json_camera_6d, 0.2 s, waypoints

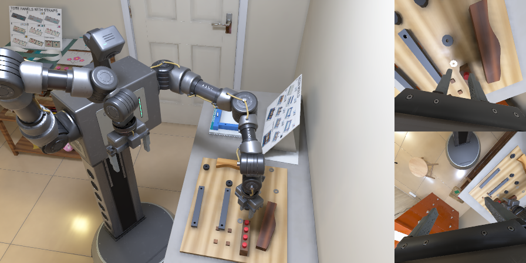R -207 81 1083, 1 74 67, 70 -49 52, 110. L 200 323 1387, 0 73 68, 61 54 -58, 38. Base. Camera 1282, -1 -74 -67
{"right": {"position": [-0.207, 0.081, 1.083], "rotation": [-0.710, -0.468, 0.526, 0.704, -0.485, 0.518], "gripper": 0.110}, "left": {"position": [0.200, 0.323, 1.387], "rotation": [0.795, -0.415, 0.443, 0.607, 0.539, -0.585], "gripper": 0.038}, "base": [0.000, 0.000, 0.000]}

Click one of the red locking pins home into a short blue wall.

{"right": {"position": [-0.206, 0.081, 1.084], "rotation": [-0.710, -0.469, 0.526, 0.704, -0.485, 0.518], "gripper": 0.110}, "left": {"position": [0.201, 0.339, 1.370], "rotation": [0.781, -0.424, 0.459, 0.625, 0.523, -0.580], "gripper": 0.038}, "base": [0.000, 0.000, 0.000]}
